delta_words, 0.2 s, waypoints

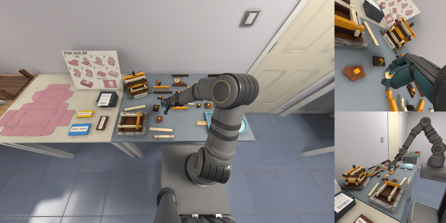R -15 653 438, 0 100 0, -58 0 81, 22, tips 13 22 105, 18 57 106, 4 56 105. Base. Head 0 58. Camera 745, 0 85 53, 100 0 0

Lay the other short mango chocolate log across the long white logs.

R right 65 down 4 away 29 cw 20 open 1t500500500i500500500m500500500 B499500500 E499498
